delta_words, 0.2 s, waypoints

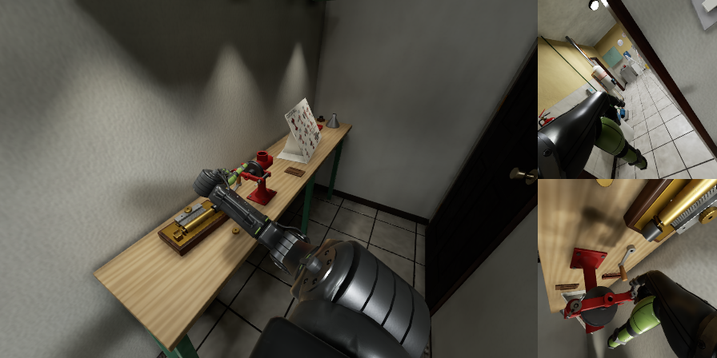R -115 429 676, 53 0 85, -55 76 34, 72, tips 15 -12 123, 16 106 124, 6 43 74, -10 40 66, -21 39 60. L -609 270 -122, -40 89 22, 77 46 -44, 72, tips 15 13 123, 15 -106 124, 6 -43 74, -10 -40 66, -22 -39 59. Base. Head -60 34. Camera 613, 0 56 83, 100 0 0

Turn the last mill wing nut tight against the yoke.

R left 19 up 14 away 12 tipaway 0 open 1t500500500i499502499m500500500r500500500l500500500 L left 1 open 1i500499500m500500499l500500500 B500500500 E500500
